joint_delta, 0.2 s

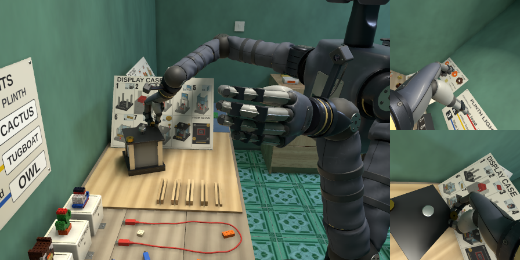R joints 96 53 -106 101 55 -89 111, 572 -343 153, 1 0 -100, 53 -85 0, 18, tips 15 30 124, 23 63 125, 7 64 125, -10 42 56, -22 41 51. L joints 24 19 16 140 -1 -64 95, 516 364 481, 95 -28 14, -25 -95 -21, 96, tips 15 12 123, 21 -106 124, 4 -106 125, -13 -107 122, -28 -104 102. Torso joints 696. Base. Camera 643 765 608, -19 -90 -40, -98 19 3

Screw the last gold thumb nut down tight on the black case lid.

R475422535394580356688485t501511497i499496499m500494498r500500500l500500500 L504502500501502496499500 T498 B500500500
